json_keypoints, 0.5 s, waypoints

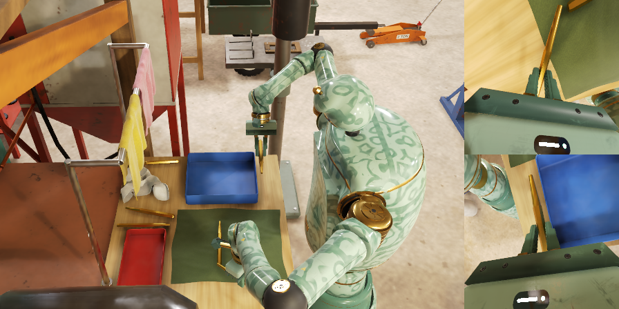R 287 -309 102, -1 42 -91, 100 -2 -2, 17. L 365 203 50, -1 0 -100, -63 -78 1, 13. Base. Camera 403 972 1235, -1 -75 -66, -100 1 0
{"right": {"points": [288.8, -359.8, 210.7, 269.1, -309.1, 102.2, 305.6, -309.9, 101.4]}, "left": {"points": [365.8, 203.4, 170.0, 354.5, 190.1, 50.2, 375.1, 215.8, 49.9]}, "base": [0.0, 0.0, 0.000]}

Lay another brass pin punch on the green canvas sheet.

{"right": {"points": [331.7, -353.1, 216.1, 316.7, -302.9, 107.2, 344.7, -302.8, 106.9]}, "left": {"points": [390.6, 163.1, 168.8, 379.2, 155.0, 48.9, 400.5, 170.2, 48.7]}, "base": [0.1, -0.1, 0.000]}
